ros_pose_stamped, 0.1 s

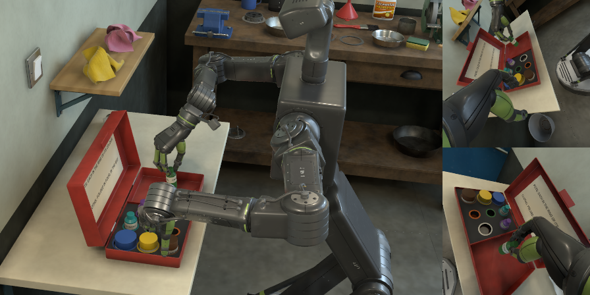R 387 64 973, 1 -1 -100, 73 68 0, 9, tips 16 33 124, 24 57 126, 6 57 125, -10 43 56, -22 42 51. L 321 401 1003, 1 1 -100, -35 94 0, 63, tips 15 -8 125, 24 -85 126, 7 -86 126, -10 -40 66, -22 -39 60. Base. Camera 37 1476 1965, 12 -84 -53, -98 -17 5
right_pose: {position: {x: 0.3871, y: 0.0644, z: 0.9728}, orientation: {x: 0.399, y: 0.917, z: -0.002, w: 0.004}}
right_gripper: {position: 0.0094}
right_thumb: {thumb_x: 0.0158, thumb_y: 0.0329, thumb_z: 0.1239}
right_index: {index_x: 0.0236, index_y: 0.0572, index_z: 0.1258}
right_middle: {middle_x: 0.0058, middle_y: 0.0575, middle_z: 0.1255}
right_ring: {ring_x: -0.0100, ring_y: 0.0430, ring_z: 0.0561}
right_little: {little_x: -0.0219, little_y: 0.0420, little_z: 0.0508}
left_pose: {position: {x: 0.3212, y: 0.4008, z: 1.0032}, orientation: {x: -0.178, y: 0.984, z: 0.002, w: 0.007}}
left_gripper: {position: 0.0626}
left_thumb: {thumb_x: 0.0146, thumb_y: -0.0079, thumb_z: 0.1245}
left_index: {index_x: 0.0240, index_y: -0.0853, index_z: 0.1256}
left_middle: {middle_x: 0.0065, middle_y: -0.0857, middle_z: 0.1258}
left_ring: {ring_x: -0.0098, ring_y: -0.0400, ring_z: 0.0660}
left_little: {little_x: -0.0216, little_y: -0.0393, little_z: 0.0596}
base: {forward: 0.0000, left: 0.0000, turn_left: 0.000}

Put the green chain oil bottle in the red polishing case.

right_pose: {position: {x: 0.3850, y: 0.1105, z: 0.9737}, orientation: {x: 0.363, y: 0.932, z: 0.001, w: 0.001}}
right_gripper: {position: 0.0000}
right_thumb: {thumb_x: 0.0178, thumb_y: 0.0449, thumb_z: 0.1209}
right_index: {index_x: 0.0226, index_y: 0.0501, index_z: 0.1227}
right_middle: {middle_x: 0.0055, middle_y: 0.0509, middle_z: 0.1223}
right_ring: {ring_x: -0.0100, ring_y: 0.0434, ring_z: 0.0561}
right_little: {little_x: -0.0216, little_y: 0.0420, little_z: 0.0507}
left_pose: {position: {x: 0.3213, y: 0.4007, z: 1.0033}, orientation: {x: -0.178, y: 0.984, z: 0.002, w: 0.007}}
left_gripper: {position: 0.0628}
left_thumb: {thumb_x: 0.0148, thumb_y: -0.0074, thumb_z: 0.1246}
left_middle: {middle_x: 0.0065, middle_y: -0.0859, middle_z: 0.1258}
left_ring: {ring_x: -0.0099, ring_y: -0.0401, ring_z: 0.0655}
left_little: {little_x: -0.0213, little_y: -0.0393, little_z: 0.0596}
